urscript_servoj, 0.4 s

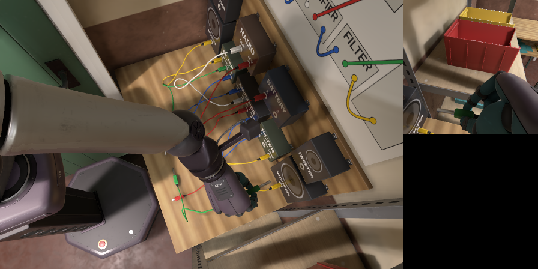R joints 28 26 14 111 97 -38 -22, 541 -235 329, 51 -6 -86, -12 -99 0, 0, tips 15 36 124, 19 58 126, 7 45 63, -10 43 56, -22 42 51. Torso joints 839. Base. Camera 404 -233 892, 15 27 -95, 92 -38 4
servoj([0.4866, 0.4460, 0.2458, 1.9406, 1.6992, -0.6565, -0.3858])
rq_move(254)
set_thumb([0.015, 0.036, 0.124])
set_index([0.019, 0.058, 0.126])
set_middle([0.007, 0.045, 0.063])
set_ring([-0.010, 0.043, 0.056])
set_little([-0.022, 0.042, 0.051])
set_torso([0.839])
set_base([0.000, 0.000, 0.0000])

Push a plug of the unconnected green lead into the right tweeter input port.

servoj([0.4684, 0.6354, 0.2357, 1.7669, 1.5640, -0.5478, -0.4233])
rq_move(255)
set_thumb([0.022, 0.057, 0.115])
set_index([0.020, 0.037, 0.118])
set_ring([-0.011, 0.043, 0.056])
set_base([0.000, 0.000, 0.0003])
